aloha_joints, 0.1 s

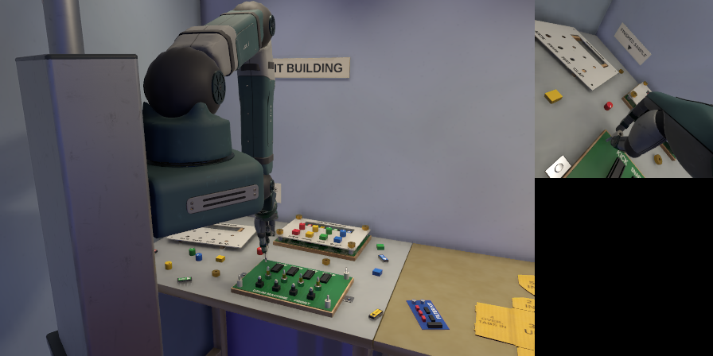R joints -38 65 117 -39 0, 414 299 61, 0 0 -100, 78 62 0, 2, tips 16 32 124, 17 54 126, 7 45 63. Torso joints 834. Base. Camera -223 -601 550, 56 79 -26, 81 -58 -1
[-0.669, 1.140, 2.038, -0.684, 0.000, 0.02, 0.016, 0.032, 0.124, 0.017, 0.054, 0.126, 0.007, 0.045, 0.063, 0.834, 0.000, 0.000, 0.000]

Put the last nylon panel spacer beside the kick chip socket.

[-0.669, 1.148, 2.032, -0.687, 0.001, 0.00, 0.017, 0.042, 0.121, 0.018, 0.043, 0.122, 0.007, 0.045, 0.063, 0.834, 0.000, 0.000, 0.000]
